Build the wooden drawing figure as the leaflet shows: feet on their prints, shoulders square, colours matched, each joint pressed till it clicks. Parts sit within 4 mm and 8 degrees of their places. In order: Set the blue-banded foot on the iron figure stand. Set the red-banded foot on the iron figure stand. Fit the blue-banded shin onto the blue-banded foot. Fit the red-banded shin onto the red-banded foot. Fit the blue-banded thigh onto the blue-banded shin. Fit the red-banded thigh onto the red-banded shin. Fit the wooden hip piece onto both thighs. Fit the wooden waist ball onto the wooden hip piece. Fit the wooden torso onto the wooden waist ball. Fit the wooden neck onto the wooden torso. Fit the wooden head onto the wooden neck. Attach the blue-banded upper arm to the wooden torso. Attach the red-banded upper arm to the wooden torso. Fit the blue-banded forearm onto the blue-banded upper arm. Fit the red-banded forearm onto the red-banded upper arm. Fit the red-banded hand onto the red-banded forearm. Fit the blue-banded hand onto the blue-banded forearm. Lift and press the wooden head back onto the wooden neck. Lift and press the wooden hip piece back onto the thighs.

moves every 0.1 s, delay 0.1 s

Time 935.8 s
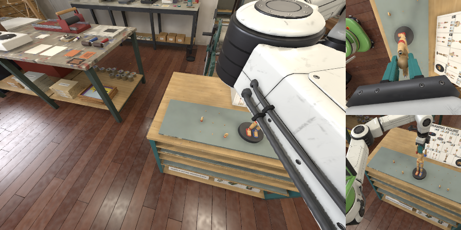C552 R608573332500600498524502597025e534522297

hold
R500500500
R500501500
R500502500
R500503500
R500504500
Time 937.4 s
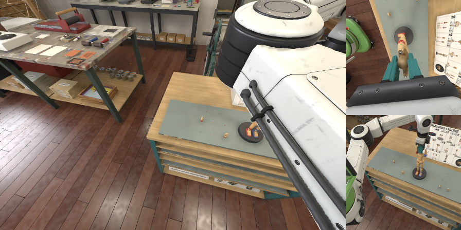C552 R608573332500600499524501597030e534522297

hold
hold
R500495500
R500488500
R503482499
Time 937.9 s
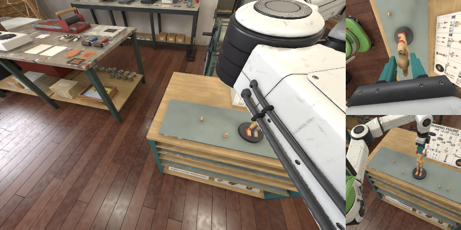C552 R608572332500600499524501597036e534521297

R507479498
R517481495500502501500e517485501
R529487491501503503500
R538500488502504504500
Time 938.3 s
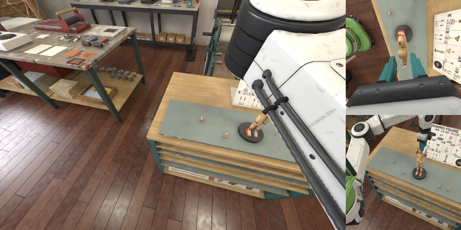C552 R613564331499600499526501597036e542516297

R538514486502504505500
R533527485502505505500
R526537485502506505500e527513502
R521544485502506505500e522515501
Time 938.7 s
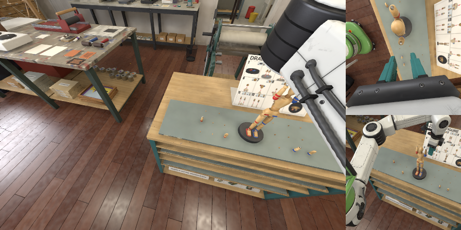C552 R628572325492600502532501595036e556520298

R518547485502506505500
R518547485503506505500
R519546486503506505500
R520545486503506505500e529520497
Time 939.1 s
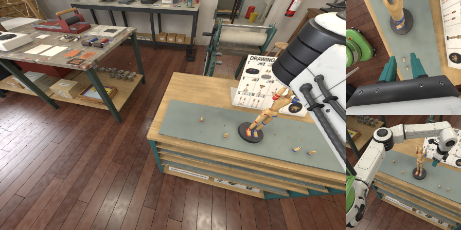C552 R636592319484599507540500591036e566529298

R521545485502505504500
R521544485502504503500
R520545485502504503500
R518545486502503502500e525522491
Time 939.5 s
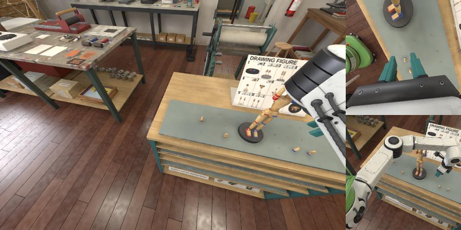C552 R645611312479597511547500588036e579539295

R515544488e522521491
R510537493
R505528496500501500500
R501517499
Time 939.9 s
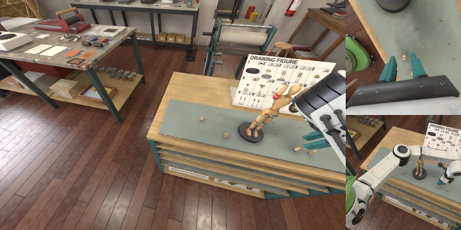C552 R650628308477597512548500587036e586547292

R500507499
R500501500
hold
hold
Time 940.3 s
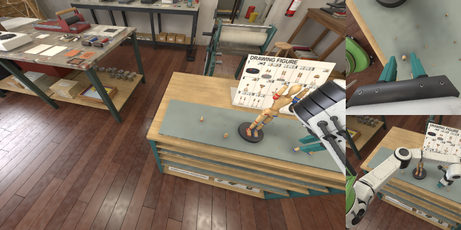C552 R650631308477597513549500587036e586549292

R500506499
R500512499
R500517499
R501518500
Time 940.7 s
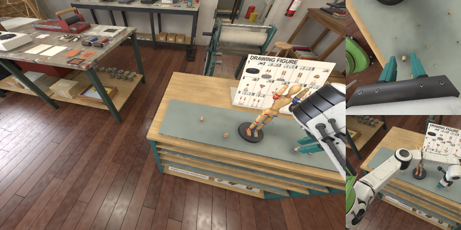C552 R651636308477597513549500587036e587551291

R500518500500499500500
R500515500
R500511500
R501508499
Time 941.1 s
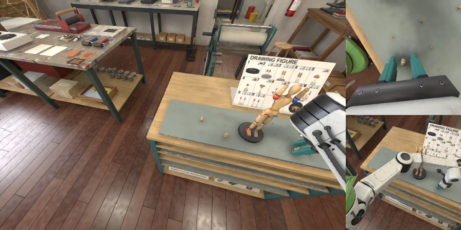C552 R651643308477597512548500587036e588556289

hold
hold
hold
R499500500500500500464
hold
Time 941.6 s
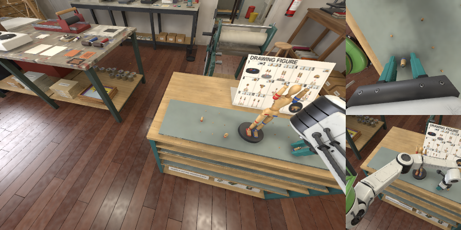C552 R651644308477597512549500587036e588556289

hold
R500499500
hold
hold
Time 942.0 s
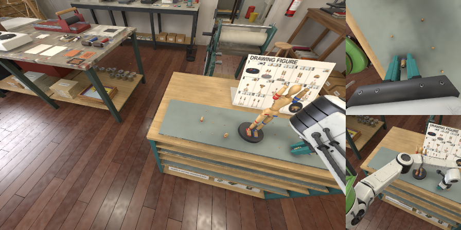C552 R651644308477597512549500587013e588556289

hold
hold
R500495500
R500487500e499489503
R498475502
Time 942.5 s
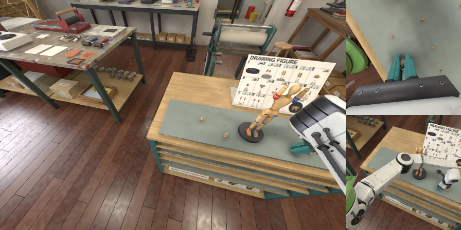C552 R651642308477597512549500587012e588554289

R495462504500499500500
R490454507500498500500
R486449510500497500500e481469512
R482449512500496500500
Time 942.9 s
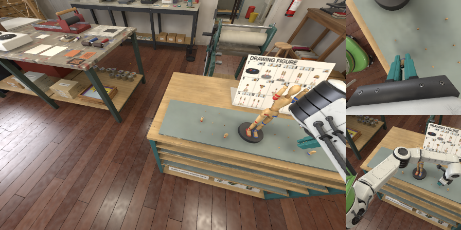C552 R648626310478597512547500588012e581544294

R480448514500495501500
R480448514499494501500
R482448513499494500500
R482448513500494500500e482468503
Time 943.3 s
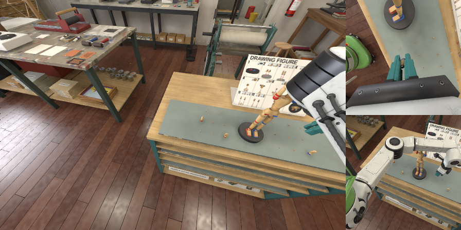C552 R640604316476597510540500592012e572532297

R483448512500494501500
R484447512500494501500
R484447512500494500500
R480449514500494500500e484471498
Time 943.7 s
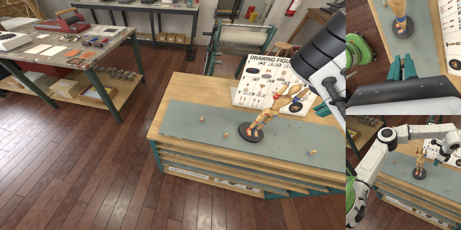C552 R632581321476597508532500595012e566519297

R474453515500495500500
R470461515500496500500
R468471513
R474481510500499501500
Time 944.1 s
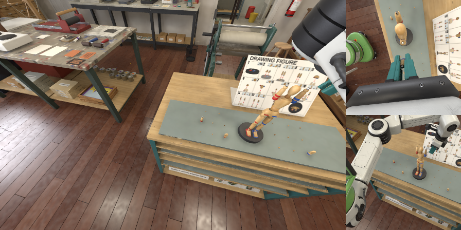C552 R621563328476597507525500597012e556511297

R482493507
R491500504
hold
R499500500
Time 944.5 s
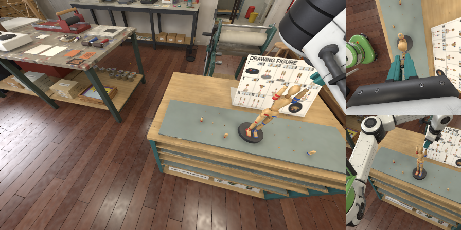C552 R614560330475597507525500597012e553510297

hold
hold
R500506500499500500500
R500511499
R500511500e500504501
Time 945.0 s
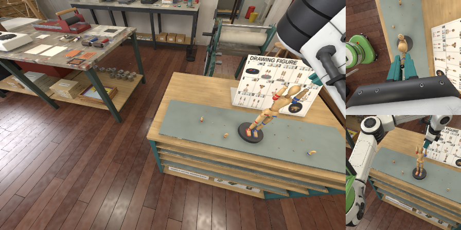C552 R614562330475597506525501597012e552511297

R500508500e499501500
R500507500
R500507499
R500506499
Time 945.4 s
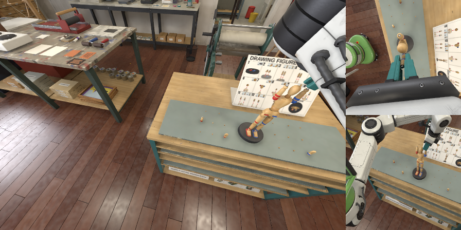C552 R614566330475597506525501597012e552512297

R499505500
hold
hold
hold
